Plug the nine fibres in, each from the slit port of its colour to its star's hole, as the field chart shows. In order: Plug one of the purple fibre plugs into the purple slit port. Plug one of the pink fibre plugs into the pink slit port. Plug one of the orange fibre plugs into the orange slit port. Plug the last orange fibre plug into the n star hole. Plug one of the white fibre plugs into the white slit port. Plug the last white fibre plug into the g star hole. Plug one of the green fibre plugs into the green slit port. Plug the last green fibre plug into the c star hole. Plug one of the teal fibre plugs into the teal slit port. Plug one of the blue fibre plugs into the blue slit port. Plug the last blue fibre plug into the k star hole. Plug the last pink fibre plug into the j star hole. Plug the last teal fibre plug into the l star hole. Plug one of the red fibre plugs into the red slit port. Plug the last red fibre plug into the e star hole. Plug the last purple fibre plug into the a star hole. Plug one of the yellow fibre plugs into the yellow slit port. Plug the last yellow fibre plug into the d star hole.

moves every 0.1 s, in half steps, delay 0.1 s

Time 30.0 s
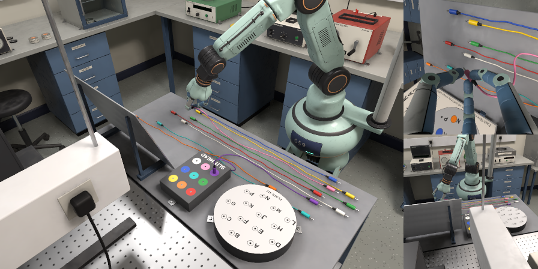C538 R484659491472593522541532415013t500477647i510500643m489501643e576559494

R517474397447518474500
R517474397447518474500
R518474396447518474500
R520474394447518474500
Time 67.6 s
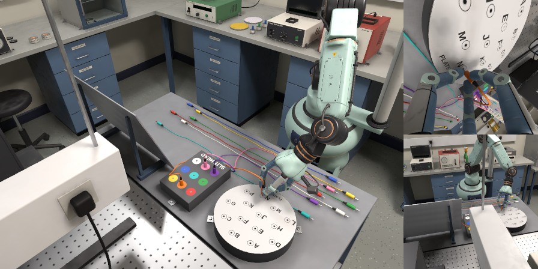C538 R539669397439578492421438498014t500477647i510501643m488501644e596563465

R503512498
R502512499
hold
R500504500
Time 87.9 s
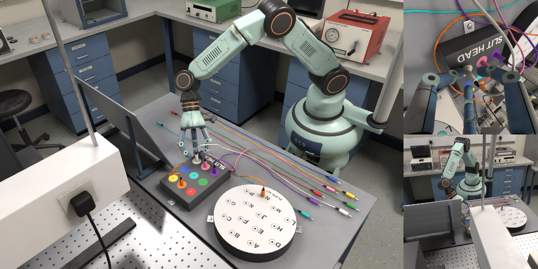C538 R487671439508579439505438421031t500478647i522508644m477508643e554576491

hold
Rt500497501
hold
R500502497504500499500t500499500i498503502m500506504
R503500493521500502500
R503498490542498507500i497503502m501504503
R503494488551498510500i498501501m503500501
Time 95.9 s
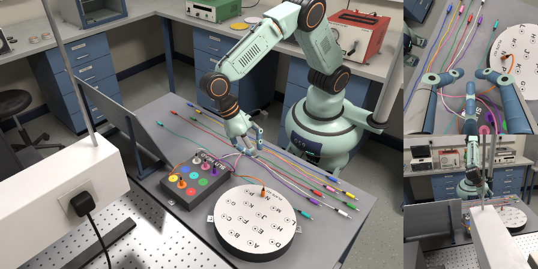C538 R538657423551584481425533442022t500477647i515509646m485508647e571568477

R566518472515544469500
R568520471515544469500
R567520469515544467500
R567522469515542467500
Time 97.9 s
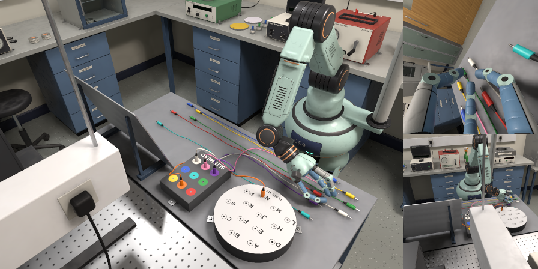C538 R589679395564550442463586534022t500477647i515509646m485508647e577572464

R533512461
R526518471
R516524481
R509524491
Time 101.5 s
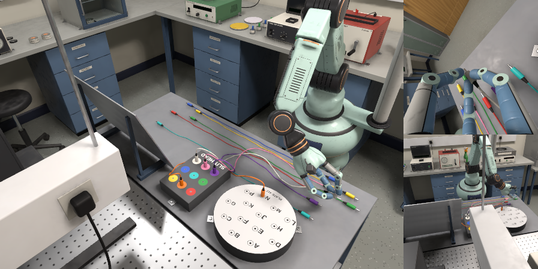C538 R582666392551572453434568532014t500477647i511500644m489501643e586562473

R425466502511478549500
R427472501511476549500
R430476502512478548500
R427476501512478551500
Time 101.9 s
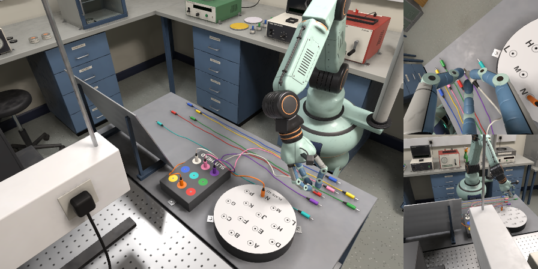C538 R565660393529590467410537523014t500477647i511500644m489501643e589560475

R427476501512478551500
R430478502511478549500
R428478500511478549500
R428480503511478549500
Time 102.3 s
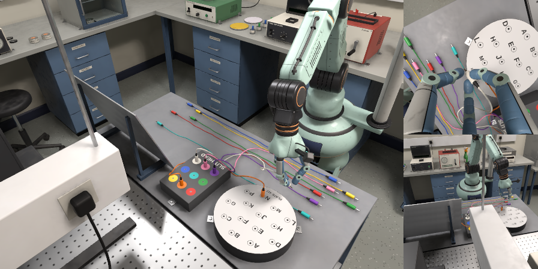C538 R548655394499597476400501509014t500477647i511500644m489501643e591559476

R428482503511478549500
R424482501512476551500
R420490499512476551500
R416502499511478549500
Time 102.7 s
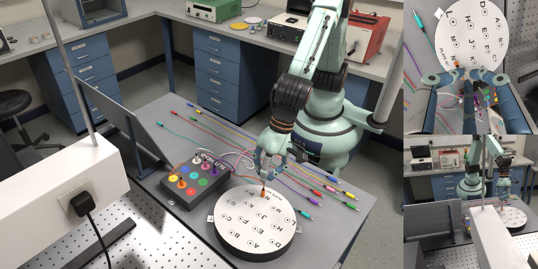C538 R531651394468593481406466491014t500477647i511500644m489501643e592559475

R420524499511480546500
R430544496510482545500
R454554494507486530500
R474554494503492515500
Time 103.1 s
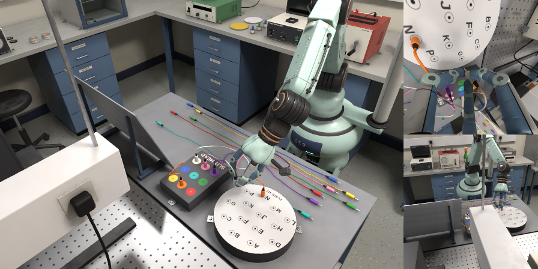C538 R516658394445581481422442477014t500477647i511500644m489501643e588563470

R482546496
R488536497
R493518497
hold
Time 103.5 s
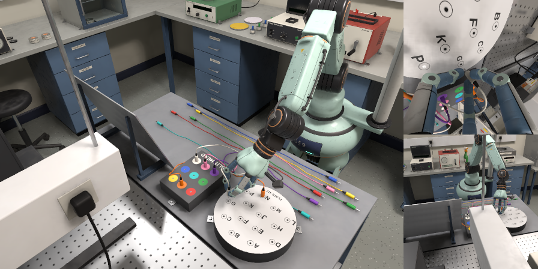C538 R513665393443580481424440476014t500477647i511500644m489501643e586566466

R501502502
hold
hold
R504508499498500501500
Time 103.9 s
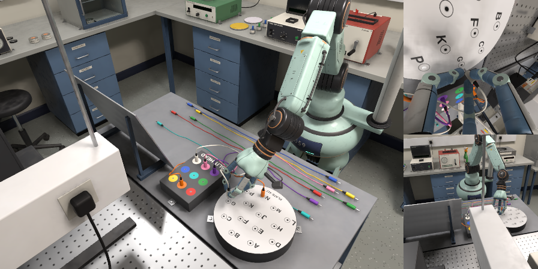C538 R513666393443580481424440476014t500477647i511500644m489501643e585566466

R508514497496500501500
R505514496
R498508501
R495506504
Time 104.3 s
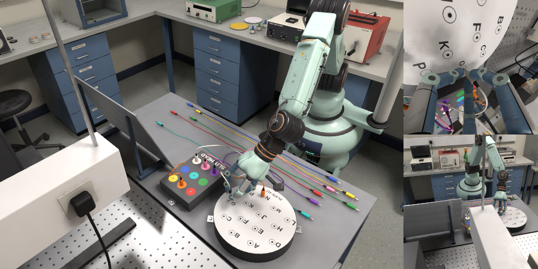C538 R514668392443579480424439477014t500477647i511500644m489501643e585567465

R494506502
R496506501
R497504500
R500506500
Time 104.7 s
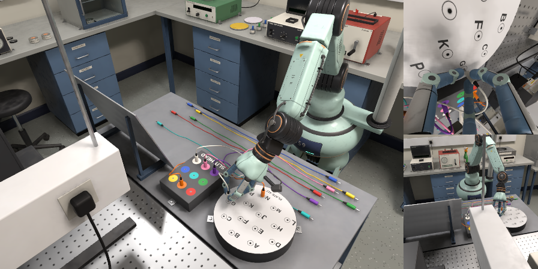C538 R513669393443579480424439477014t500477647i511500644m489501643e585568465

R503508500
R503512500
R503512500
R502510499
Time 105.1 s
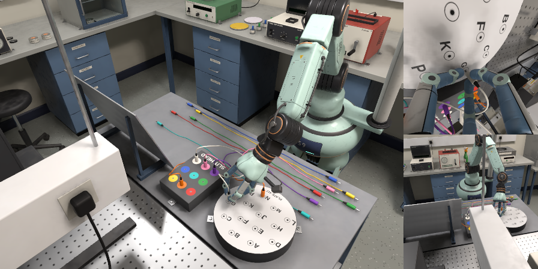C538 R513671393442579480424439477013t500478647i511500644m490502643e584568464

hold
Rt500498500
hold
R500506500t500497500i502503499m497503499
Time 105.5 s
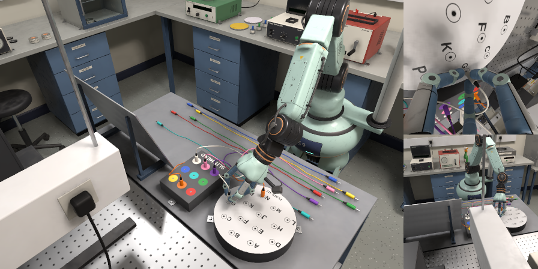C538 R513671393442579480424439477013t500478646i511500644m490502643e584568464

Rt500497500i507504499m493504499
Ri507504499m493504499
Rt500496502i508503499m492503499
Ri509504500m492504500
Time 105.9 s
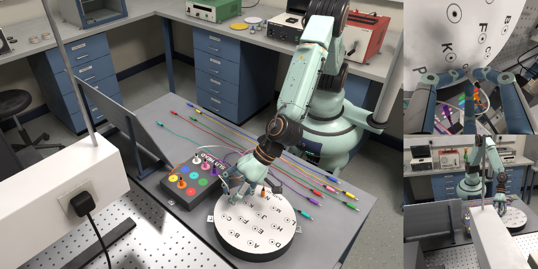C538 R513671393443579480424439477022t500479645i518504643m483506642e584568464

Rt500495503i507504500
Rt500494504i504503501
Rt500493504
Rt500492504
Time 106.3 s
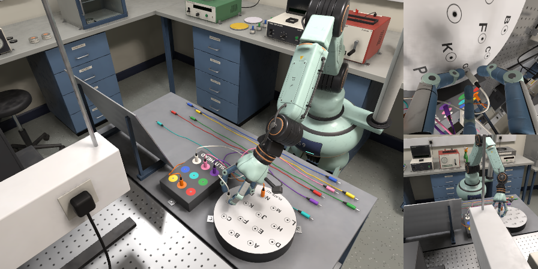C538 R513671393443579479424439477031t500479647i524508643m477509642e584568464

Rt500491503
Rt500490502
Rt500489501
hold
R497506500502500499500t500499500i498505503m500505504
R494502499507500485500t500500501
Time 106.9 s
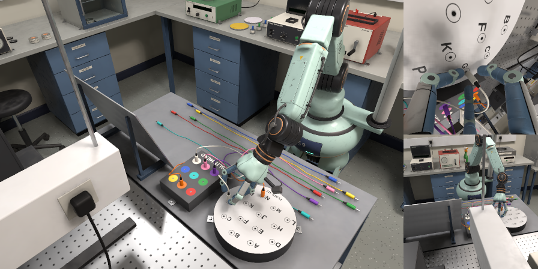C538 R513671393443579480424439477033t500477646i524508644m477509643e584568464

R492498499512500469500i498503502
R488496497515500459500i496499501m503500501
R489494495517500455500m504498500
R494494495514498461500t500501500i499500500m501499500
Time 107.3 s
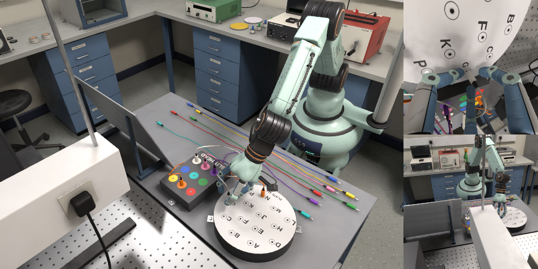C538 R512671393462592488412461473033t500478647i521512647m478513646e578573462

Rt500506498i495498497m504497498
R500500500501500494500t500499500i499500500m501499500
Rt500498500
hold
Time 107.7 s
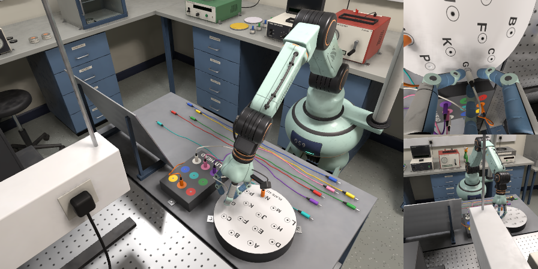C538 R512670392475597492408474471027t500480646i518511646m481511646e576575460

hold
Rt500504500i496497500m504498500
hold
Rt500504500i495497500m504498500
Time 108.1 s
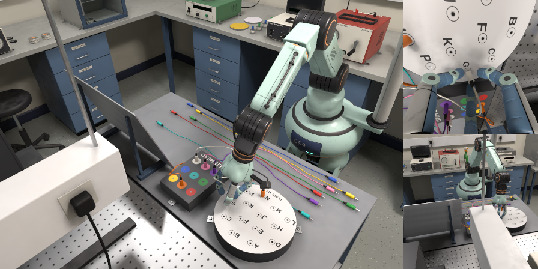C538 R512670392475597492408474471024t500480646i517510647m482510646e576575460

Rt500504500i495497500m504498500
Rt500504500i495497500m504498500
Rt500504500i495497499m504498500
Rt500504500i495497499m504498500
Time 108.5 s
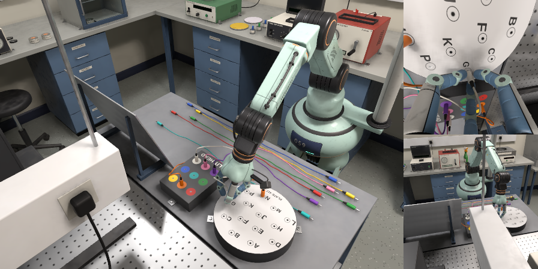C538 R512670392475597492408474471013t500485646i511506647m487508646e576575460

Rt500504500i495497500m504497500
Rt500499500i500501500m504497500
Rt500501499i498499499m501499499
Rt500512494i485491490m514492491
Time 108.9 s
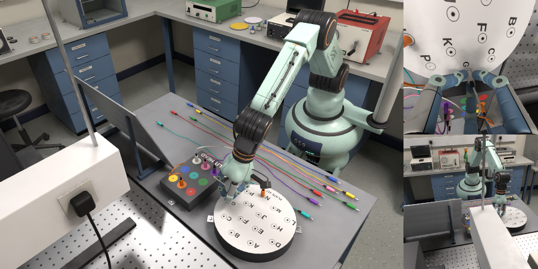C538 R512670392475597492408474471010t500485647i510506647m489506647e576575460

Rt500521489i475486482m523487483
Rt500521489i475486482m524486483
hold
hold
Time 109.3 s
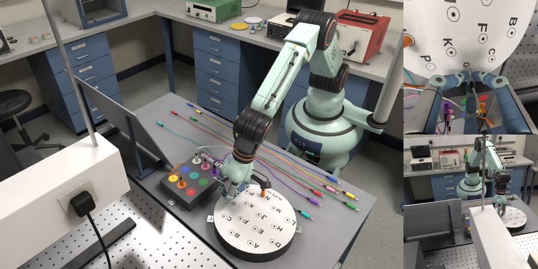C538 R512670392475597492408474471006t500488646i508505646m490506646e576575460

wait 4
Rt500520488i475485481m524486482
R497502500t500523486i472483477m527484478
R497508500t500525484i470482474m529483475
R500514500t500526483i469481472m531482473
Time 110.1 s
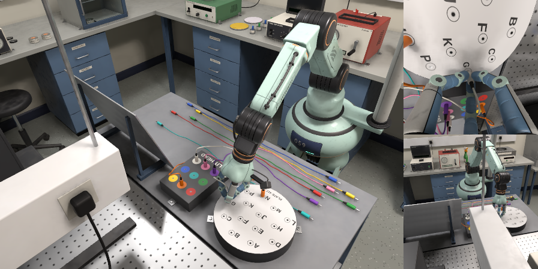C538 R512671392475597492408474471006t500488646i508505646m491506646e576576460

R500520500
R497522500m530482474
R497522500
R497520500
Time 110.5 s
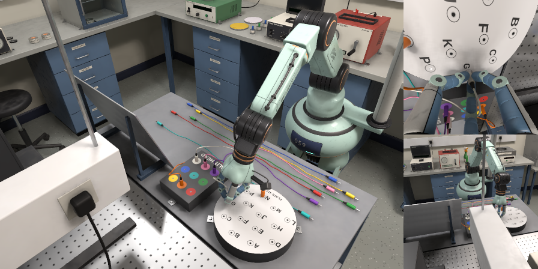C538 R512672392475597492408474471005t500489645i508506646m491507646e575576460

hold
R497514500
R497510500
R497506500
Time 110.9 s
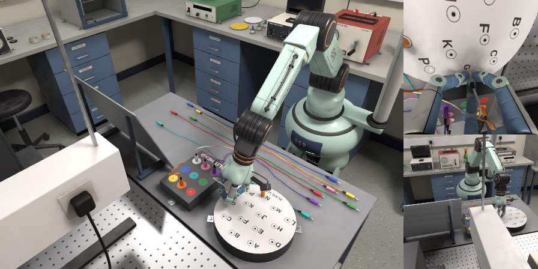C538 R512673392475596491408474471005t500489645i508506646m491507646e575576460

hold
hold
Rt500494498i500500497m498501498
Rt500491497i507504499m493504499
Rt500491497
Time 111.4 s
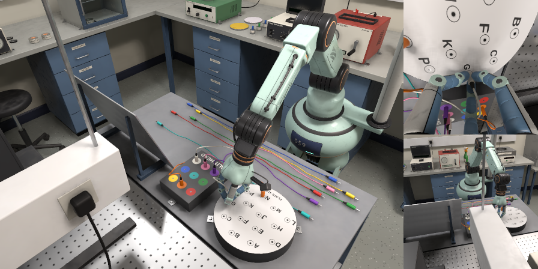C538 R512673392475597492408474471008t500486644i509506645m490506645e575576460

Rt500489498i507505499m492506500
Rt500494502i505503501m497502501
Rt500498504i502500502m500499502
Rt500503505i500499502m502498502
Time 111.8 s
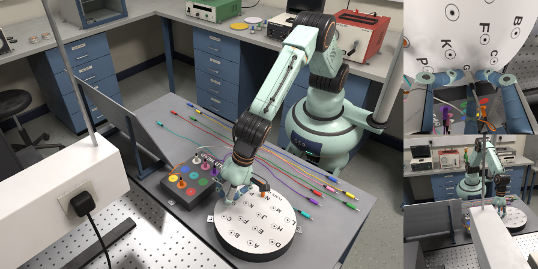C538 R511673392475597492408474471026t500477642i516510645m483511645e575576460

Rt500508503
Rt500508503m502499500
Rt500504503i499499500m501499500
Rt500496503
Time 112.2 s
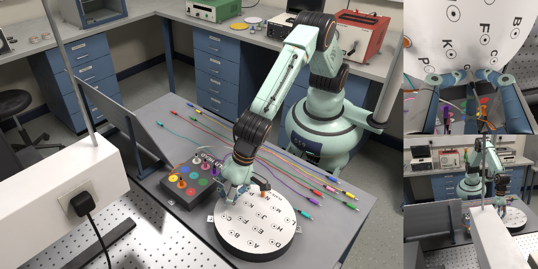C538 R512673392475597492408474471017t500486646i515509646m485509646e575576460

Rt500487502
R499502498t500488499
R501484502t500491497
R505458504502498499500t500491497
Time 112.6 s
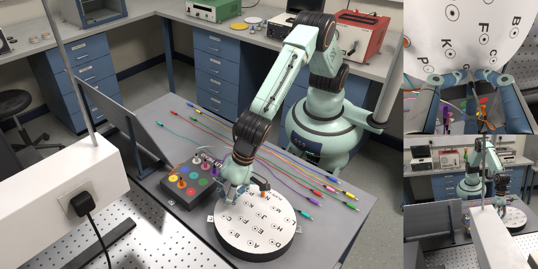C538 R512672392475597492408474471021t500479646i515509646m485509646e576576460

R505428514506492498500t500497499
R503412532513486498500t500500501
R501426563524474495500t500503502
R500452589531464492500t500503502
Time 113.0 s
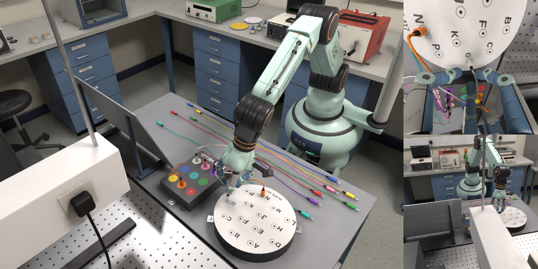C538 R513657398477597496410477462024t500474645i515509646m485509646e579570466

R499480597536460491500
R499496597539458492500
R498504596539458492500
R498508593537458490500
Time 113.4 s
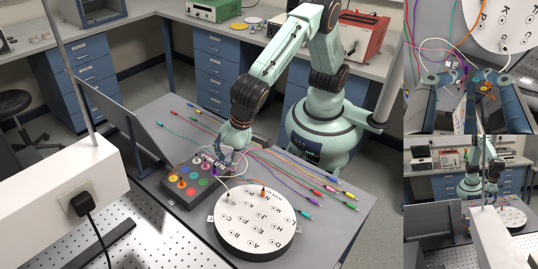C538 R513653419481597515426496433022t500477647i515509646m485509646e580566471

R497510588537460490500
R494512588539460492500
R493514586539458492500
R490516586539458492500
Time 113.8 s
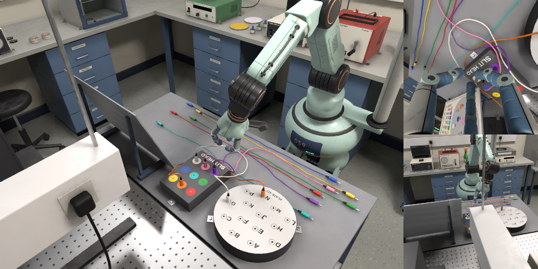C538 R512655438479591535450520416022t500477647i515509646m485509646e581564474

R488518585539458492500
R487520584539458492500
R484522583539458492500
R481524583539458492500
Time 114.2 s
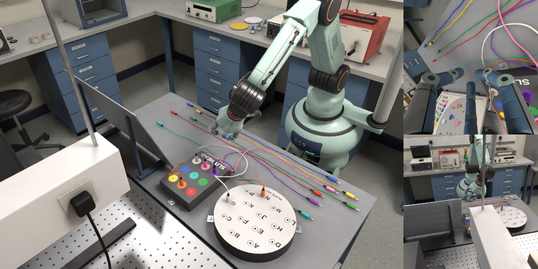C538 R509658457471581551479546414022t500477647i515509646m485509646e581563476

R478526585539458492500
R478526585537458493500
R476528586536458491500
R476530589536458491500
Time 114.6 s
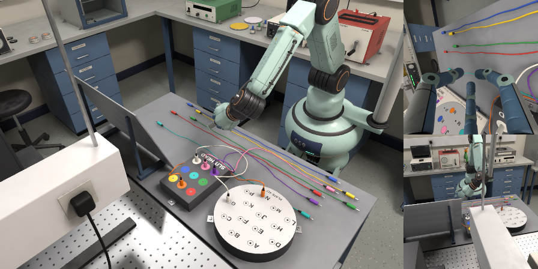C538 R504663475458568560507569428022t500477647i515509646m485509646e579563478

R472536592537458493500
R471540590537460493500
R472544577531464492500
R473544559523472494500
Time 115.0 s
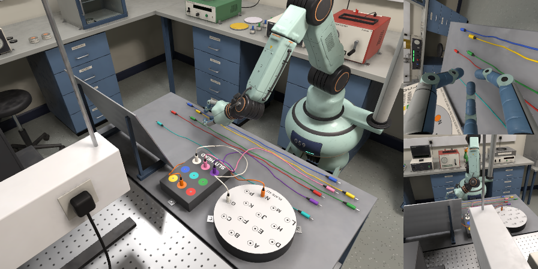C538 R497670494443554562530584454022t500477647i515509646m485509646e573565480

R477540539513484498500
R482534526506492498500
R489520513
hold
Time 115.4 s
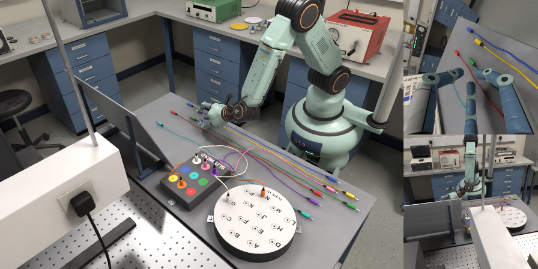C538 R492678502438550560536586465022t500477647i515509646m485509646e567569480

hold
hold
R489502513
R477504526
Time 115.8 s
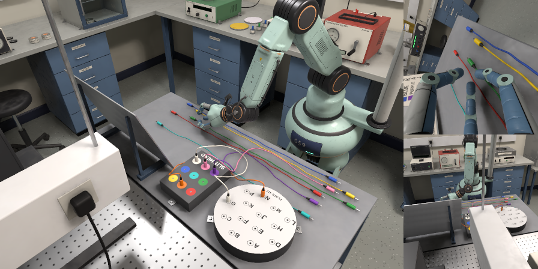C538 R491678503438550560536586465022t500477647i515509646m485509646e566570481

R470506537
R470506537
R475508530
R482512523
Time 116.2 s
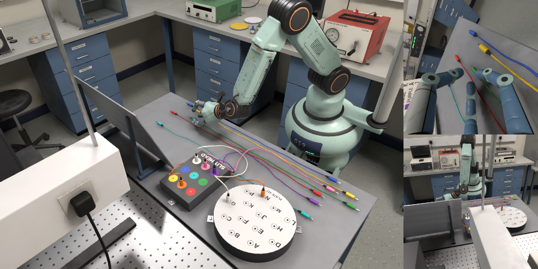C538 R485680511438551560536586465022t500477647i515509646m485509646e562571484

R489516513
R495516506
R500510503
R502504503
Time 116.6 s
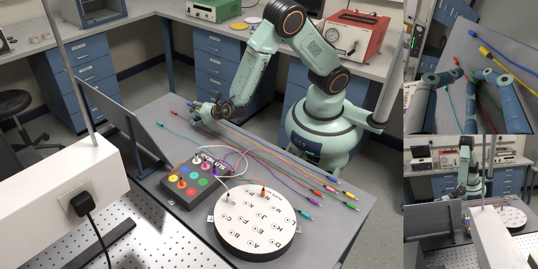C538 R483683512438550560536586465022t500477647i515509646m485509646e560573484

R505500504
R506500505
R507502507
R505502506
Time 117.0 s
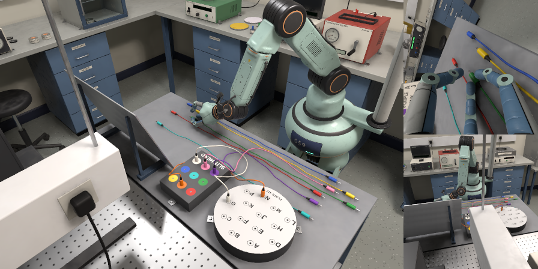C538 R485683514438550560536586465022t500477647i515509646m485508646e560573484

R504504505
R501508502m500501501
R500510500
R500510500
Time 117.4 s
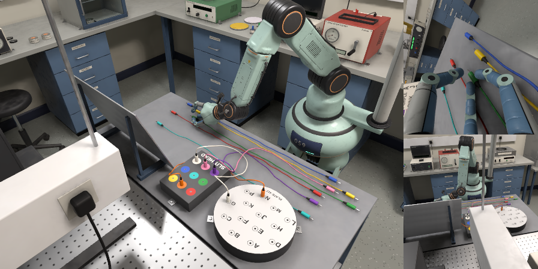C538 R485684514438550560536586465021t500477647i515508646m485507647e559574484

R501510502i500501501
Ri500504502m499505501
Ri501507502m499509500
Ri501510502m500512500
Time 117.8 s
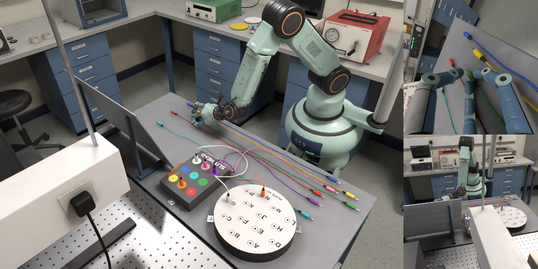C538 R485685514438550560536586465021t500477647i514506646m485505646e559574484

R498506501i490501499m510504500
Ri483495491m518496491
Rm518497491
Ri487497492m515500492
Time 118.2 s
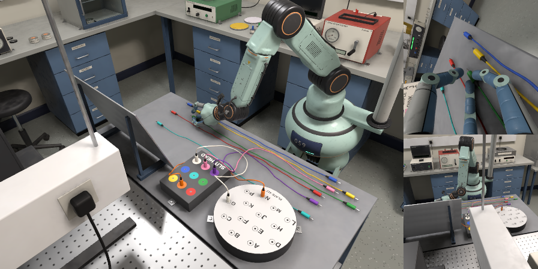C538 R485685514438551560536586465014t500477647i511503645m489503644e559574484

Ri488500494m513503494
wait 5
Ri484494490m516494490
Rm516495490
hold
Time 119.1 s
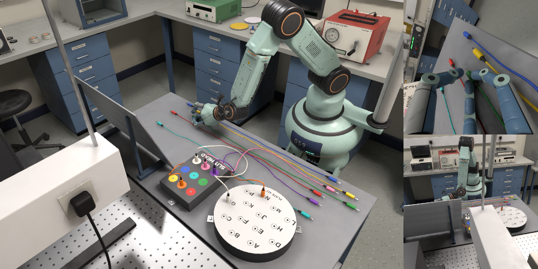C538 R485685514438550560536586465014t500477647i511502644m489502643e558574484

Ri485498492m515497492
hold
Rm515497492
hold
